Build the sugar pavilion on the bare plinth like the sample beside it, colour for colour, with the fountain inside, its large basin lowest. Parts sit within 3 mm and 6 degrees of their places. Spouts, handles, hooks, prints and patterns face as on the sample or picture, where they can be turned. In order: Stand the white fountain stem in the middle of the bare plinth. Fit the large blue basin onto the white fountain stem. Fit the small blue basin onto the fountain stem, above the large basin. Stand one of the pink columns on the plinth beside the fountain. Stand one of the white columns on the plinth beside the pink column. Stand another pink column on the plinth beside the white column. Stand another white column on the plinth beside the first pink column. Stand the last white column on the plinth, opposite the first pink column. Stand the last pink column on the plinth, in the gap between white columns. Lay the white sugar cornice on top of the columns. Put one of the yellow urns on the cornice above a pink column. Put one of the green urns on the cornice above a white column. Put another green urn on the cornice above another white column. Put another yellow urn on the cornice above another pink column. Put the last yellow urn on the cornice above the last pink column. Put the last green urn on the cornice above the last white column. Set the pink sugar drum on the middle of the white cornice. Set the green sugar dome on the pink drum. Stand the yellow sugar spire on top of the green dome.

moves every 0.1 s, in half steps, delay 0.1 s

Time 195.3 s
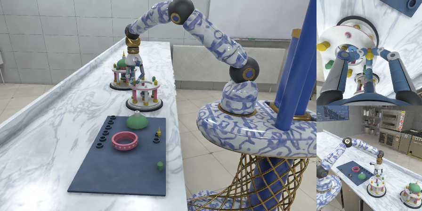C524 R472589525502600499402502519013t500486646i512507646m486508646e522501466

R500508500
R500508500
R500506500
hold
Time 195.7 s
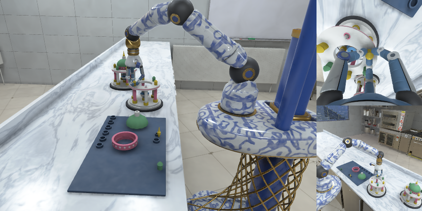C524 R472591525502600499402502519013t500486646i513507646m486508646e522502466

R500502500
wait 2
Ri497499498m503498498
Rt500501500i499500500m501499500
Rt500499500i501500500m499500500
Rt500498500i501501500m499501500
Rt500498500i502501500m498501500
Rt500497500i502501500m498501500
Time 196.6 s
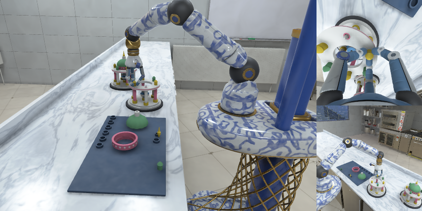C524 R472591525502600499402502519017t500484646i514508646m485509646e522502466

Rt500494500i505503500m495503500
Rt500494500i505503500m496502500
hold
hold
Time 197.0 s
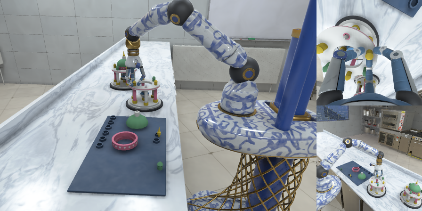C524 R472591525502600499402502519028t500478646i519510646m481511646e522502466

R500496500
R500486500
R503472496
R504452484
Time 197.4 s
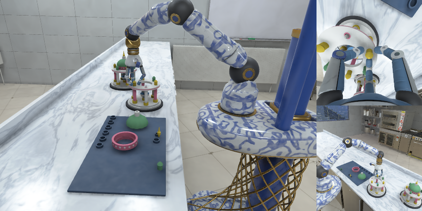C524 R472588524502600499402502519029t500478646i519511646m481511646e523500466

R509440465
R517460436e531462452
R525490408e535462436
R526512397e539466435
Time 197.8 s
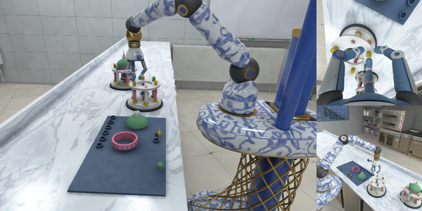C524 R476581512501600499402501519029t500478646i519511646m481511646e530492456

R527518395e540470441
R527522395498498500500e542474447
R527522395e543476451
R526522397e540480455
